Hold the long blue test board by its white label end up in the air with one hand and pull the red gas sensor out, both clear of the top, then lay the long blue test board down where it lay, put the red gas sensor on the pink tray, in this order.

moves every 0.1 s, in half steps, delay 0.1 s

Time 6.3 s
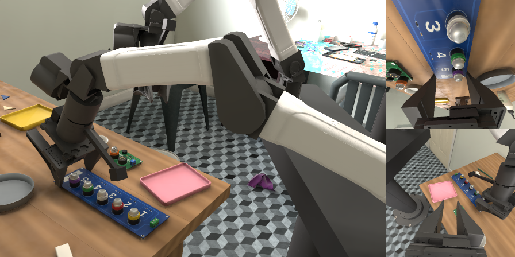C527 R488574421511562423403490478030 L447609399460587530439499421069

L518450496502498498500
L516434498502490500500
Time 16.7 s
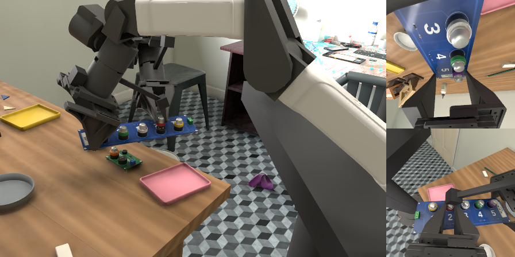C527 R490580411515565425403494476019 L455588401448585489540513409069

R498496498509502477500
R494500501508502482500
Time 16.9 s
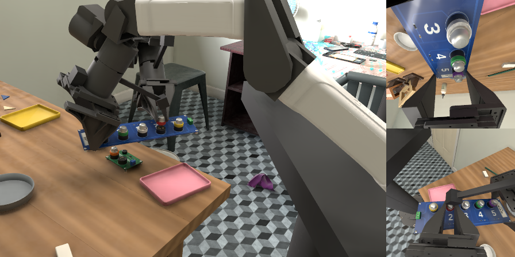C527 R490580410519566427403501476019 L455588401448585489540513409069

R498502502502500498500
R502502500493498516500
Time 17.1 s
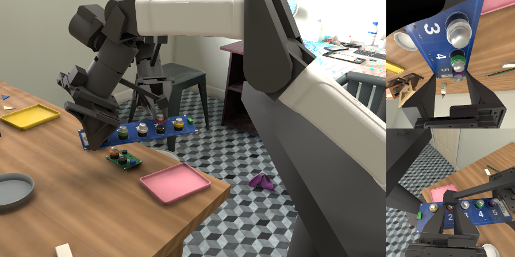C527 R490579411521566428403506477019 L455588401448585489540513409069

R504502501491498523500
R504498501490498521500
